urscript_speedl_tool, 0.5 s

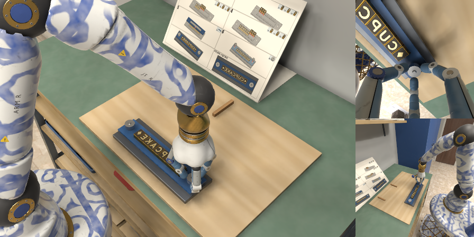R 17 720 506, 0 100 0, 92 0 -39, 27, tips 0 -21 146, 18 11 146, -20 10 146. Base. Camera 778, -2 72 69, 100 2 0

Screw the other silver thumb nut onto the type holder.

speedl(in_tool([0.000, 0.000, -0.001, 0.00, 0.00, -2.03]), a=5)
rq_move(211)
set_thumb([0.000, 0.002, -0.001])
set_index([0.000, 0.000, 0.000])
set_middle([0.000, 0.000, 0.000])
set_base([0.000, 0.000, 0.000])
